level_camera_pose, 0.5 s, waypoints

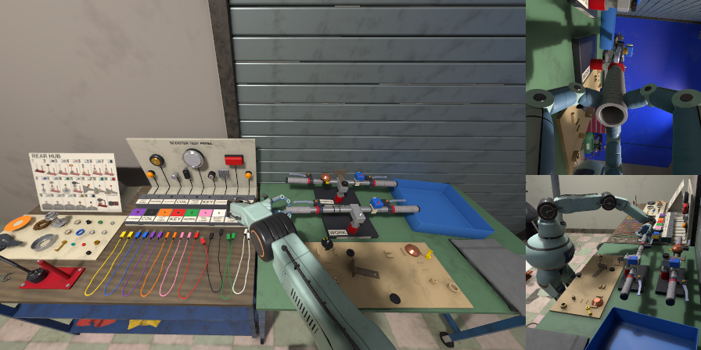R 127 625 506, 100 6 2, 6 -90 -43, 26, tips 0 -22 132, 17 10 131, -18 10 131. Base. Camera 740, 0 64 77, 100 0 0
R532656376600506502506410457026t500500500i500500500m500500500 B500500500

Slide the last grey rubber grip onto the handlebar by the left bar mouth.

R533656376600506502506401509011t500513492i483490487m517490487
